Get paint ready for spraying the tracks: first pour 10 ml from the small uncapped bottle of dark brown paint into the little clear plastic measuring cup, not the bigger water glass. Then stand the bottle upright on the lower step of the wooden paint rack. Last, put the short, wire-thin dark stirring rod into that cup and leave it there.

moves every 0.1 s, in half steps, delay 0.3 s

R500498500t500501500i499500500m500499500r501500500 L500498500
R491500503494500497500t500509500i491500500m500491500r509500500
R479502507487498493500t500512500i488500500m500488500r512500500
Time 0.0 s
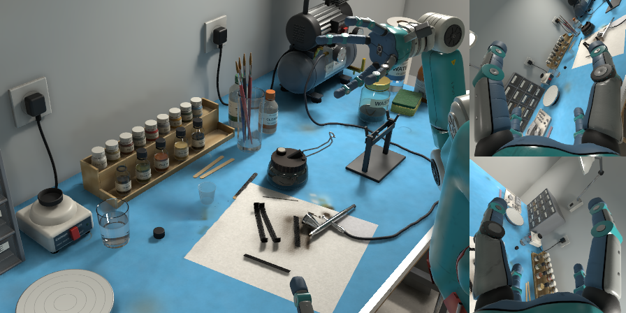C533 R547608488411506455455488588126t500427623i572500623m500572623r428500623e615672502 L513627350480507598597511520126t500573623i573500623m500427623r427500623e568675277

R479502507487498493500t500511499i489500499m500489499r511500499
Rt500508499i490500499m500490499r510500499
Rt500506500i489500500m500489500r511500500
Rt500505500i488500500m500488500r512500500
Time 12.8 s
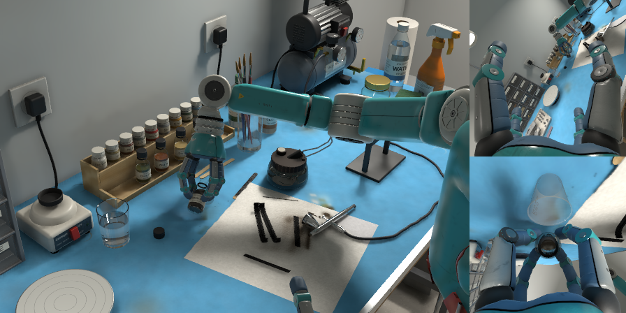C533 R482687494485579440555456429030t500479622i522500622m500522622r478500622e561651511 L513627350480507598597510520126t500573623i573500623m500427623r427500623e568675277

R503498500484500504500
R501496501487500504500
R501496501490500504500
R501496499491500503500
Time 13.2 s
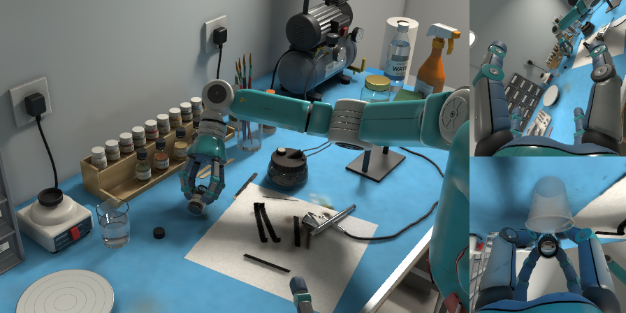C533 R482688494482569430556449435030t500479622i522500622m500522622r478500622e561653510 L513627350480507598597510520126t500573623i573500623m500427623r427500623e568675277

R503498500493500501500
R501496501493500501500
hold
R500496500497500500500
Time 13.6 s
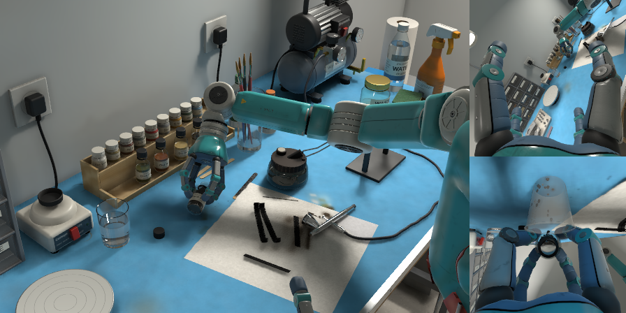C533 R482688494481564425557445439030t500479622i522500622m500522622r478500622e561654509 L513627350480507598597510520126t500573623i573500623m500427623r427500623e568675277

R500496500499500501500
hold
hold
hold
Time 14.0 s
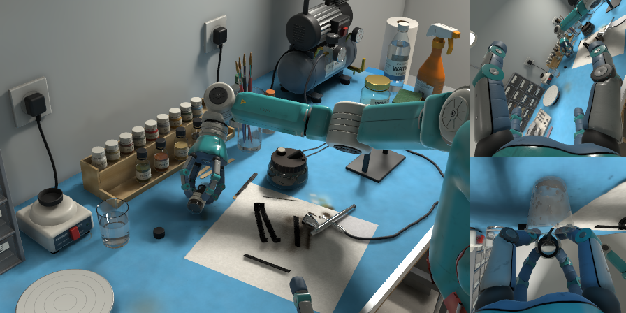C533 R481687494481562424557445440030t500479622i522500622m500522622r478500622e560654509 L513627350480507598597510520126t500573623i573500623m500427623r427500623e568675277

hold
hold
hold
hold
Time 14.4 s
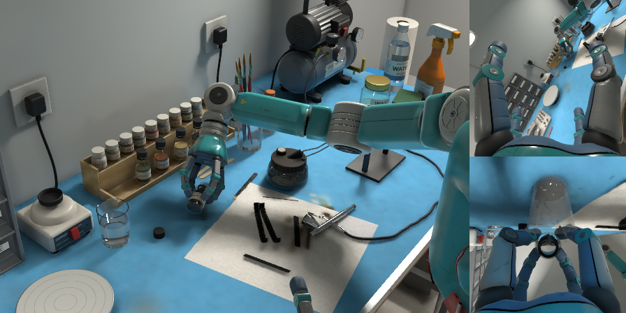C533 R481687494481562424558445440030t500479622i522500622m500522622r478500622e560654509 L513627350480507598597510520126t500573623i573500623m500427623r427500623e568675277

hold
hold
hold
hold
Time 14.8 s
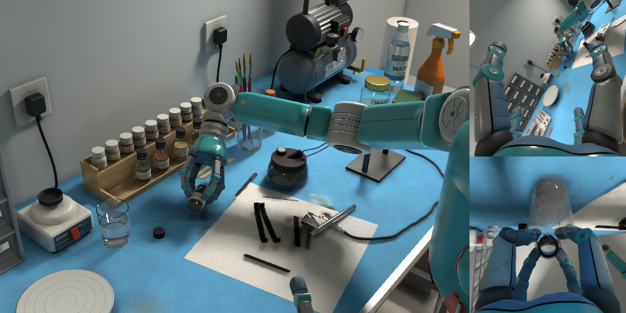C533 R481687494481562424558445440030t500479622i522500622m500522622r478500622e560654509 L513627350480507598597510520126t500573623i573500623m500427623r427500623e568675277

R501496499496500501500
R503496497491500503500
hold
hold
